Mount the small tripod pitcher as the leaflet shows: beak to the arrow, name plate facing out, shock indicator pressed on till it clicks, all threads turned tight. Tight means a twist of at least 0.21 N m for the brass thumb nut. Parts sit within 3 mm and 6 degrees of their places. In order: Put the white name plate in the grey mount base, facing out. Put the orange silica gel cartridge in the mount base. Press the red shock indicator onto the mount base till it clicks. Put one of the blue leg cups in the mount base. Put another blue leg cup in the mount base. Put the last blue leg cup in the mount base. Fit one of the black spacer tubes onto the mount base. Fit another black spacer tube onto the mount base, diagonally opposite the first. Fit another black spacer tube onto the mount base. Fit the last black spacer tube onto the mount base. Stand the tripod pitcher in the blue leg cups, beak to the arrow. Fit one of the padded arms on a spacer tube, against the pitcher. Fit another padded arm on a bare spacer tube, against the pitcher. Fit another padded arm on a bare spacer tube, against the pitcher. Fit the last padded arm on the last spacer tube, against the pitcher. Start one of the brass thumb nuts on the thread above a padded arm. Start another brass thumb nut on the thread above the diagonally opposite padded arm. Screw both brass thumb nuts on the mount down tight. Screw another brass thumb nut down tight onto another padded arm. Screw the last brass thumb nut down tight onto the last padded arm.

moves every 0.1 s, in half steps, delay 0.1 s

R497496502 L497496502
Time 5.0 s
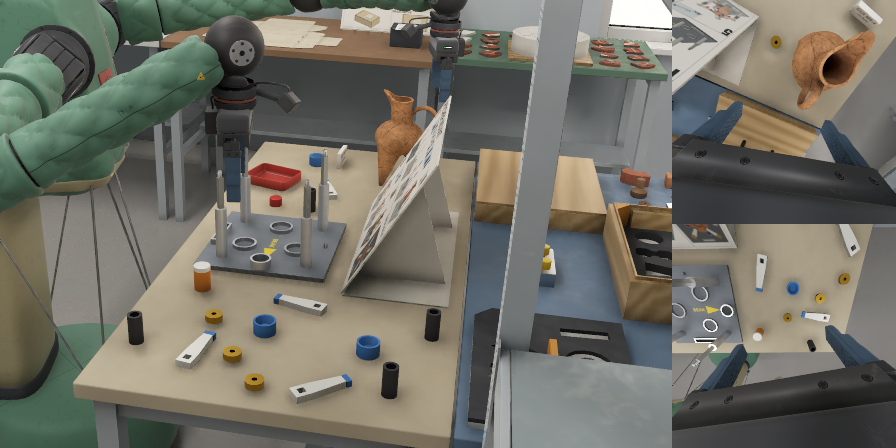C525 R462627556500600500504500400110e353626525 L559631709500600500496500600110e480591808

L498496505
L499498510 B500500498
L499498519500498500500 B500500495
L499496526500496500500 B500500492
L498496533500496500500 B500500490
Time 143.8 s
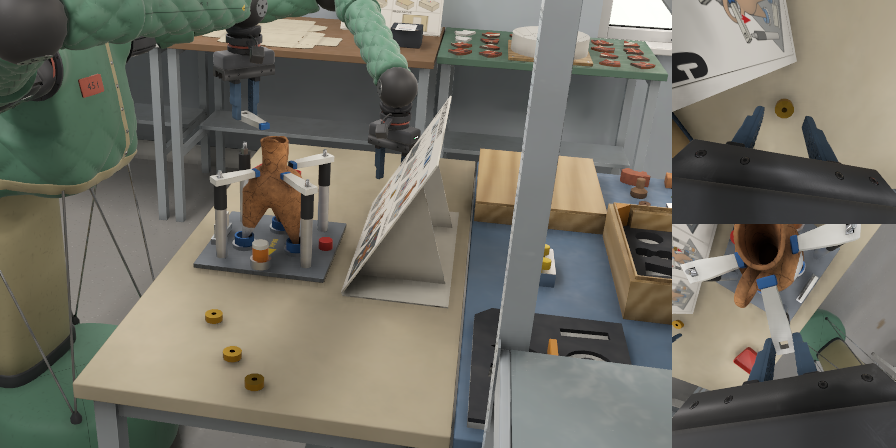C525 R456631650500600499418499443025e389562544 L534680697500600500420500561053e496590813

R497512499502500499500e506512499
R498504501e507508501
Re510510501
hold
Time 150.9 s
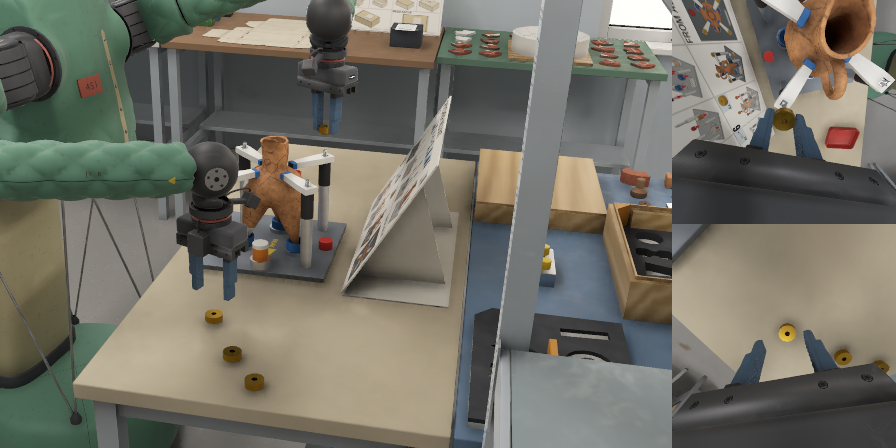C525 R452677556500600500588500452054e331606521 L496632642500600500420500560027e495563769

R499508498499496498500
R498502501
hold
hold
hold
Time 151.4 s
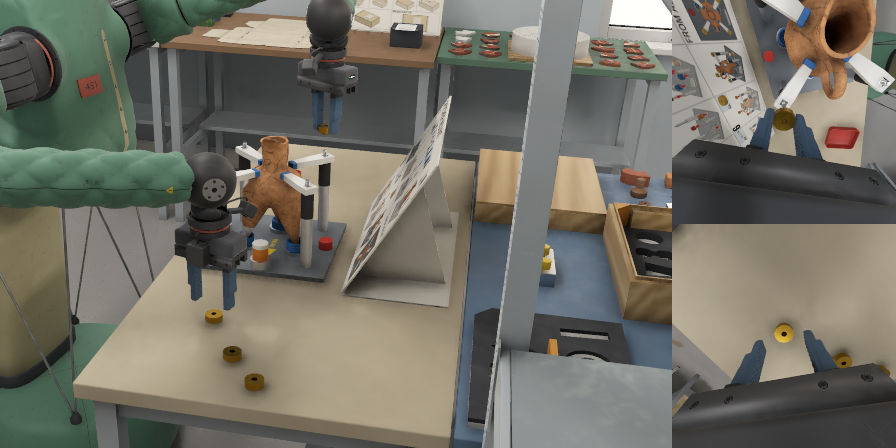C525 R452679555501600500589500454054e330607521 L496632642500600500420500560027e495563769

hold
hold
R500496504
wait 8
L498508501
L498518501
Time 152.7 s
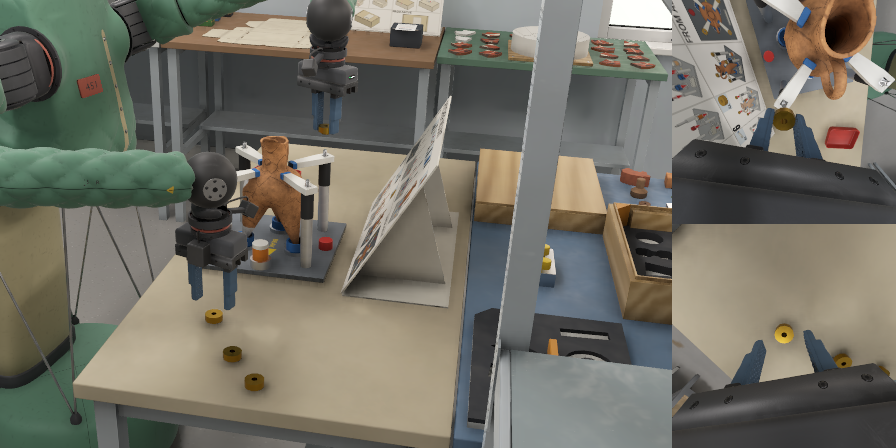C525 R452679555501600500589500454054e331607521 L496632642500600500420500560027e495563769

L499528503
L499530503
L497530504
L496524502
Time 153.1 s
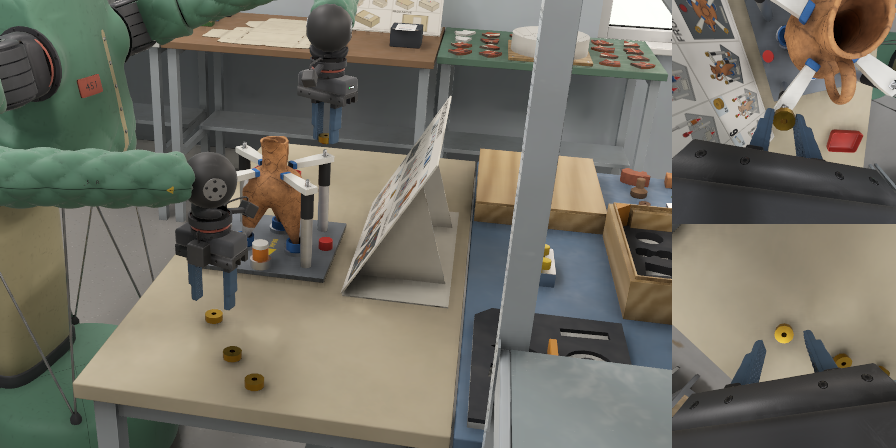C525 R452679555501600500589500454054e331607521 L496638642500600500420500560027e496566768

L499516503e503512485
Re514490501 L499510503
hold
hold
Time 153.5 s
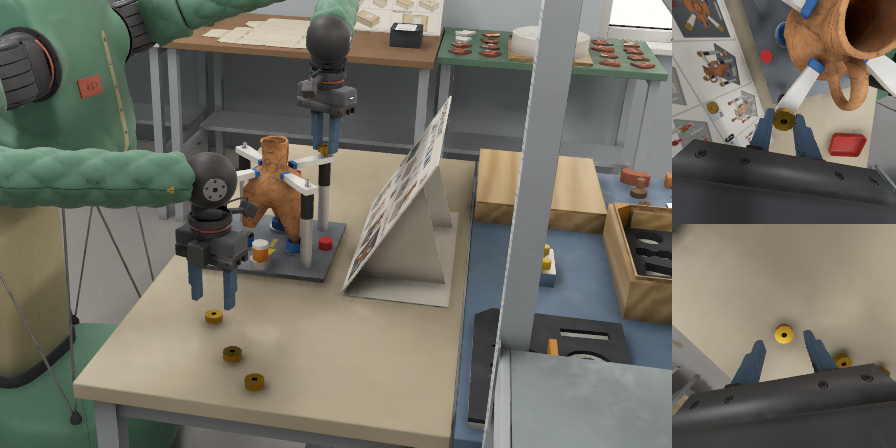C525 R452680555500600500589500454054e331607521 L496643643500600500420500560027e496567768

hold
R499506503
R499516503
R498526501
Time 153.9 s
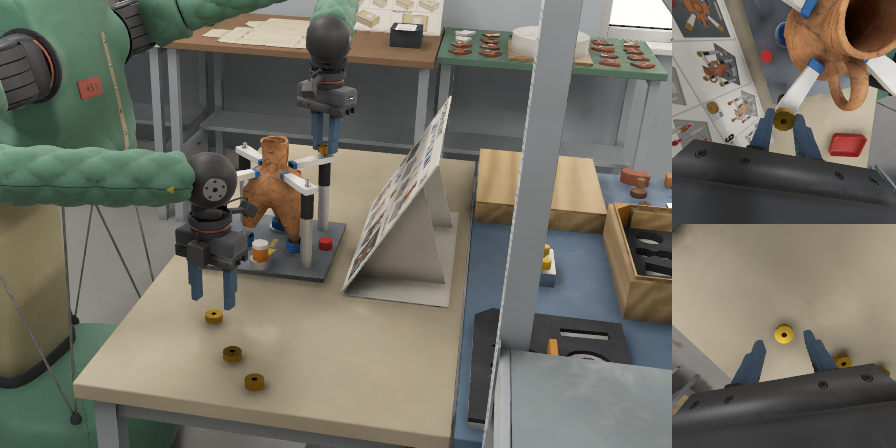C525 R452680555501600500589499454054e331606521 L496643643500600500420500560027e496567768

R498530501
R498524501
R499514503
hold
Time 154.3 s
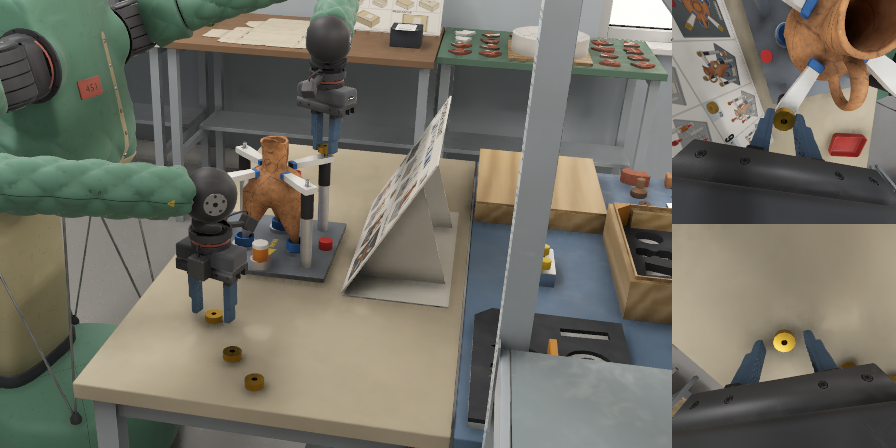C525 R452686555500600500589500454054e332608521 L496643643500600500420500560027e496567768

hold
R499496503500500500460
R498496501500500500460
R498496501500500500460
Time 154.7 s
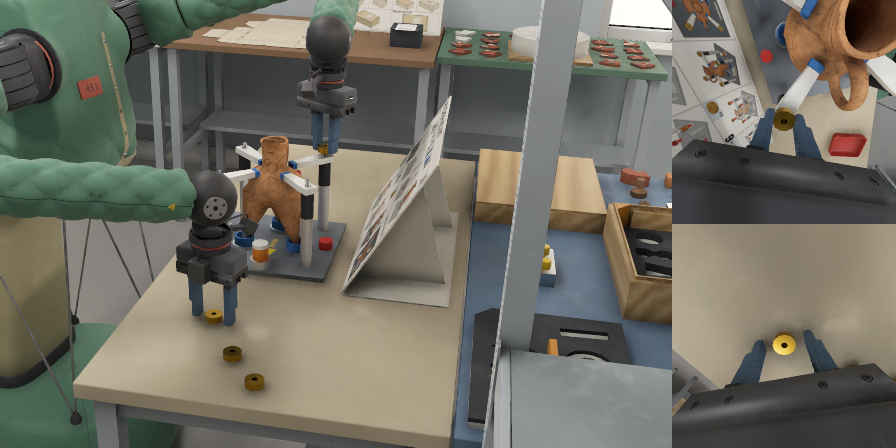C525 R452687555500600500589500454046e332608521 L496643643500600500420500560027e496567768

R499496503500500500465
hold
hold
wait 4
R499482503
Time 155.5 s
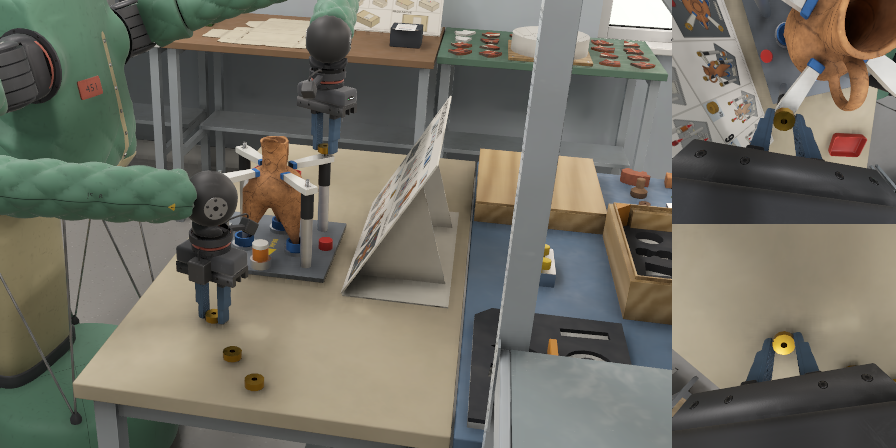C525 R452687555500600500589500454028e332608521 L496643643500600500420500560027e496567768

R498466505500496500500
R498450517498480501500
R497440531498464501500
R497438545500450500500e519482501
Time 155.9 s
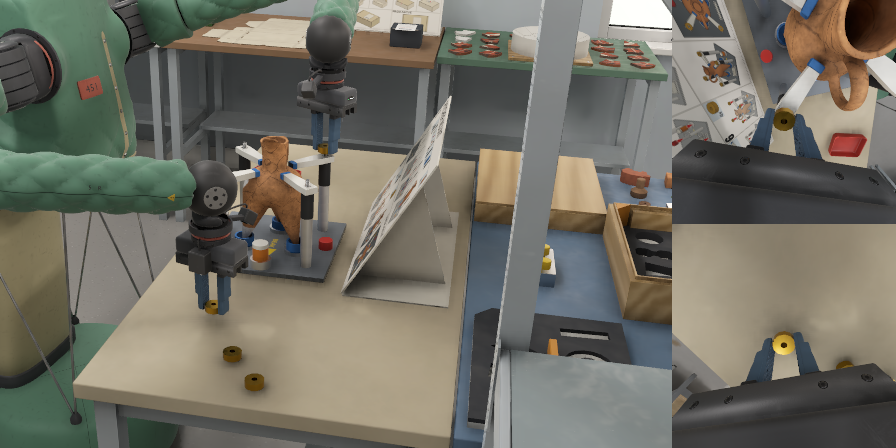C525 R452682556500600500592500460028e331607521 L496643643500600500420500560027e496567768

R497442552500440500500e522478502
R495446557500436500500
R494448556501436502500
R497448557501434502500
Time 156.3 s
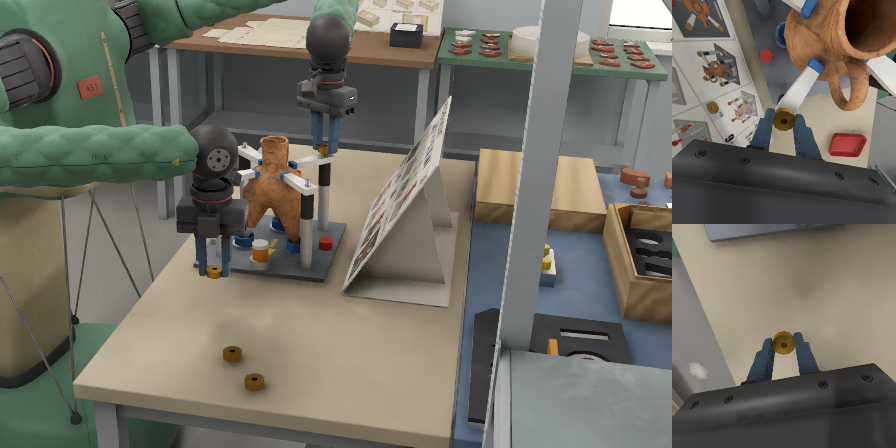C525 R451670566500600500600500500028e333603522 L496643643500600500420500560027e496568768

R497450557500436500500
R495448557500436500500e529480503
R494446556500436500500e530476504
R496444555500436500500e532476505
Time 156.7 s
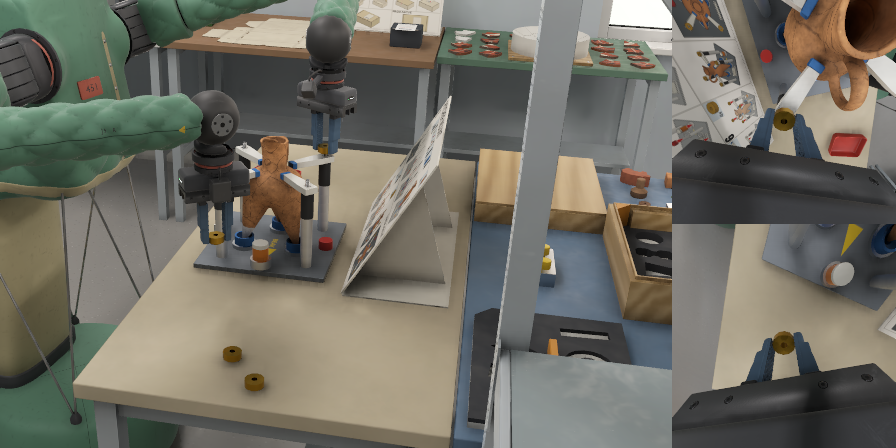C525 R450658579500600500586500551028e338599522 L496643643500600500420500560027e496567768

R497442557500436500500e531480503
R495438557500436500500e535476506
R496440555500436500500e536474508
R496440555501438502500e535476506
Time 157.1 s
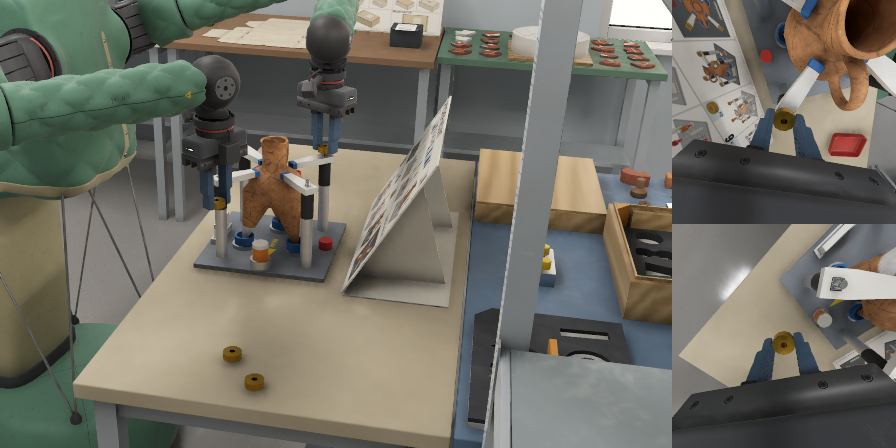C525 R450648589500600499558500581028e343595523 L496643643500600500420500560027e496567768

R496438555501438502500e539476508
R496442555500438500500e536476508
R495446553500440500500e537476509
R496454548500446500500e534480509
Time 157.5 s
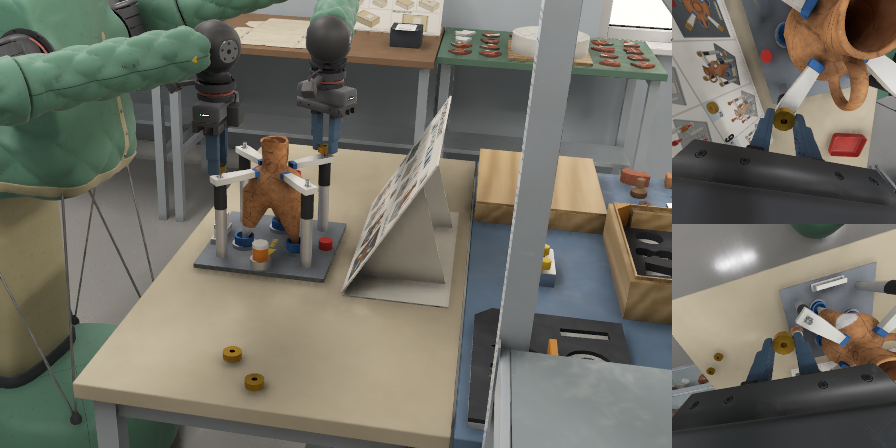C525 R449636600500600500516500599028e349589525 L496643643500600500420500560027e496567768

R497466540500456500500e529484507
R496482530500468500500
R497494520500478500500
R499508510
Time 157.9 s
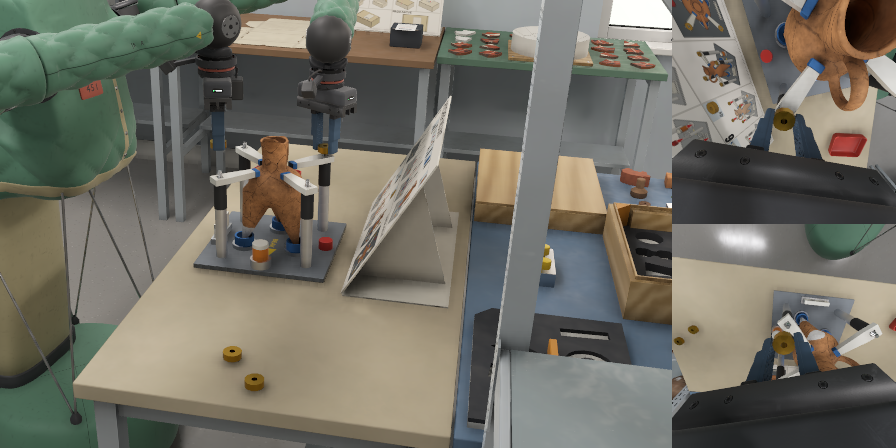C525 R448629608500600500482501598028e354585526 L496643643500600500420500560027e496567768

R498514505
R499510503500500500500
R499502503
hold
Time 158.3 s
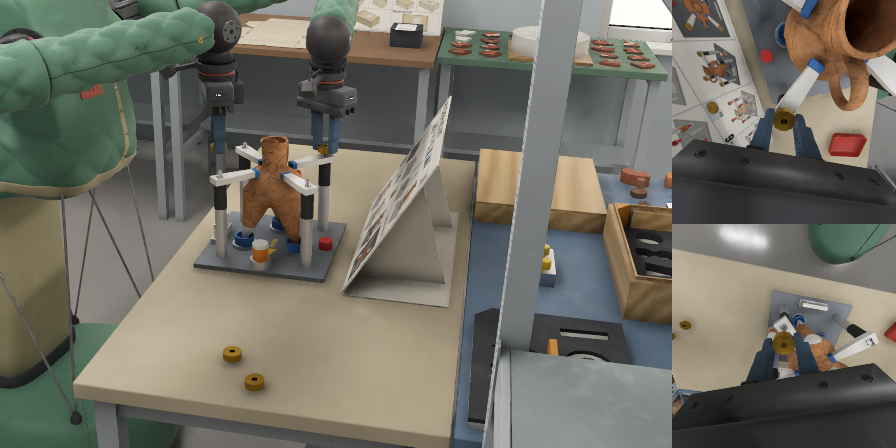C525 R448632609500600500478500597028e355586526 L496643642500600500420500560027e496567768

hold
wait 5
R499508503
R499520503
R499528503501500502500
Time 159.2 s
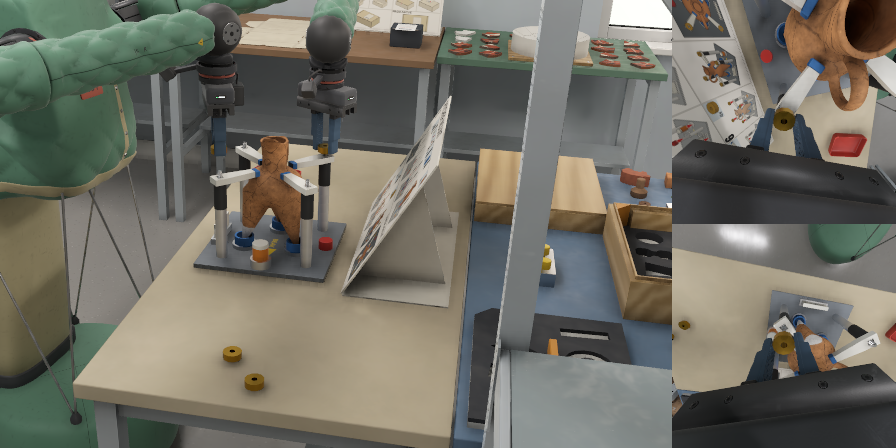C525 R449634610500600500478500598028e355587526 L496643643500600500420500560027e496567768

R499530503
R499528503
R499524503
R499518503e507506501
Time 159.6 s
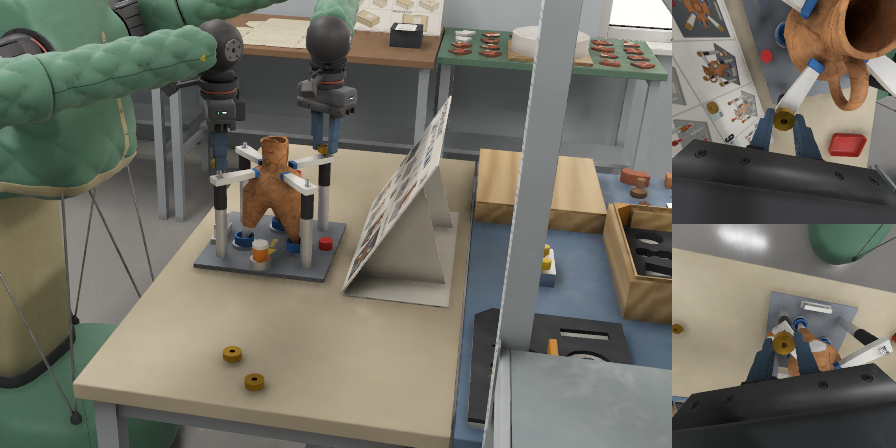C525 R449640609499600500478500598028e356589526 L496643642500600500420500560027e496567768

R499512503e504502500
hold
hold
R499500503499534498500 L498500501500536500500
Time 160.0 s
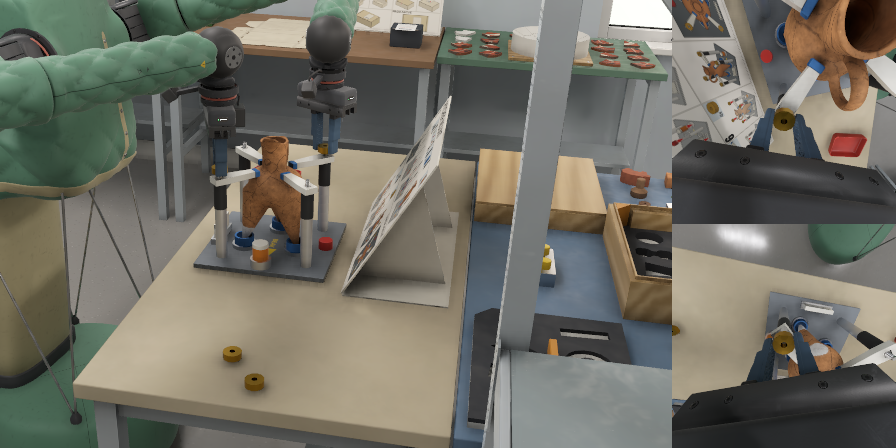C525 R449643610499600500478499598027e356590525 L496643643500600500420500560027e496567768

R499500503499570498500 L498500501500572500500
R499500503499594498500e503494501 L498500501500596500500e512536493
R499500503499608498500 L498500501500608500500
R499500503499614498500e504492503 L498500501500616500500e512540493
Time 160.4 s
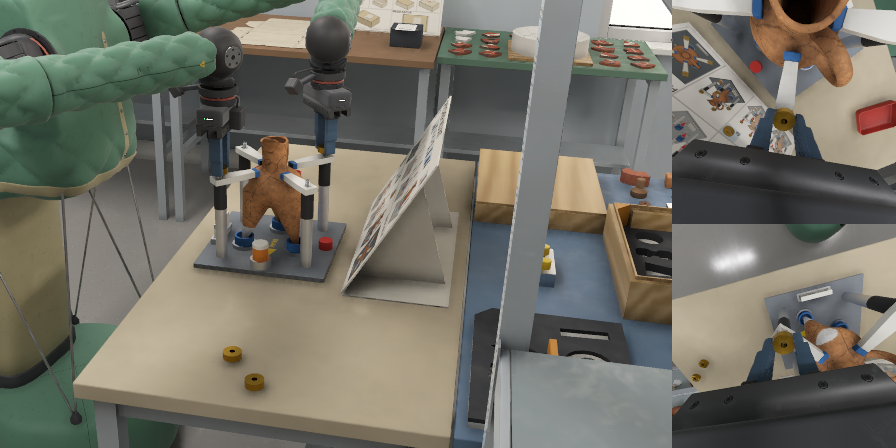C525 R449643610500600500529500596027e355589526 L496643642500600500461500592027e498571768

R499498503500612500500 L498500501500614500500
R499498503500616500500e505492502 L498500501500618500500e511540494
R499498503500614500500 L498500501498616501500
R499498503500616500500e506490503 L498500501498618501500e510536492
